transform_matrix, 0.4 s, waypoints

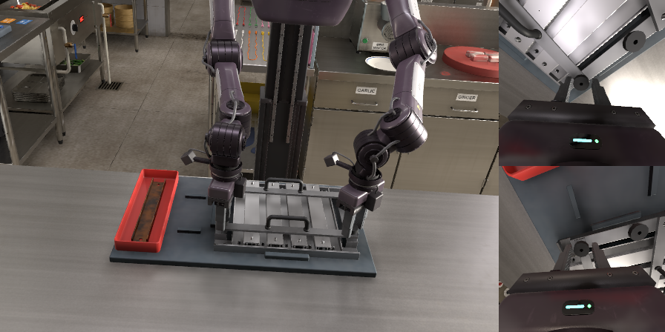R 578 -164 68, 0 -1 -100, -98 18 0, 39. L 577 137 67, 0 0 -100, -71 71 0, 39. Base. Camera 1433 -131 739, -85 2 -52, -2 100 7
right matrix: -0.184 -0.983 0.001 0.578 -0.983 0.184 -0.005 -0.164 0.005 -0.002 -1.000 0.068; gripper: 0.039
left matrix: -0.707 -0.707 0.002 0.577 -0.707 0.707 -0.001 0.137 -0.001 -0.002 -1.000 0.067; gripper: 0.039
base: 0.000 0.000 0.000

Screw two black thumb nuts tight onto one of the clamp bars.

right matrix: 0.696 -0.718 -0.002 0.578 -0.718 -0.696 -0.001 -0.164 -0.001 0.002 -1.000 0.068
left matrix: 0.174 -0.985 0.001 0.577 -0.985 -0.174 0.001 0.137 -0.001 -0.001 -1.000 0.067
